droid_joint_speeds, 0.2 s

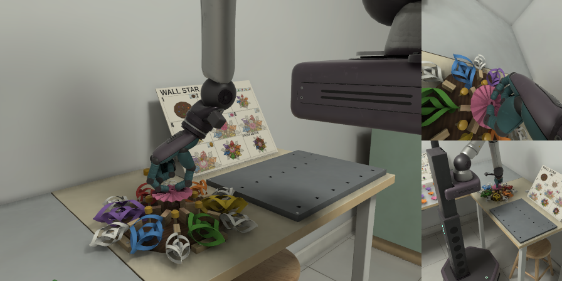R joints -23 60 -7 116 -53 -38 12, 420 199 57, 0 0 -100, 47 88 0, 5, tips 17 32 107, 18 59 108, 6 45 63, -10 43 56, -22 42 51. Torso joints 836. Base. Camera -164 572 339, 75 -62 -24, -65 -76 -3

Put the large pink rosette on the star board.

[-0.01, 0.06, 0.00, -0.03, 0.04, -0.02, -0.03, 1.00, 0.000, 0.000, 0.000, 0.000, 0.000, 0.000, 0.000, 0.000, 0.000, 0.000, 0.000, 0.000, 0.000, 0.000, 0.000, 0.000, 0.000, 0.000, 0.00]
